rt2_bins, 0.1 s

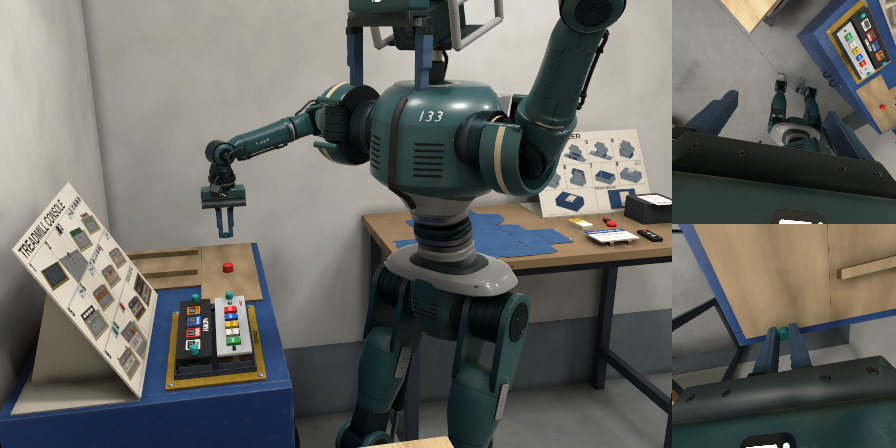R 149 -563 943, 0 0 -100, 82 -57 0, 14. L 379 172 1385, 0 0 -100, 0 -100 0, 110. Base. Camera 1128 798 1472, -68 -67 -30, -70 72 -2

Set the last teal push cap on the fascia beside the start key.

0 134 136 138 128 128 128 255 128 128 128 128 128 128 0 128 128 128
